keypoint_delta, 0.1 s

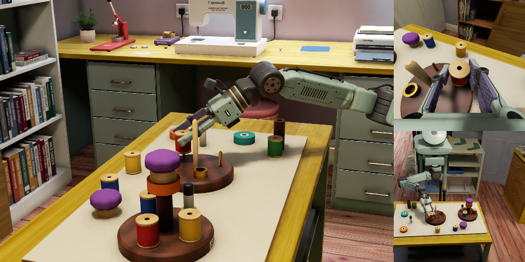R -40 436 1215, -83 55 -11, -13 0 99, 39. Base. Camera 537, -1 33 94, 100 2 0

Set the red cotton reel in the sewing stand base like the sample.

R500506500499500504501500496
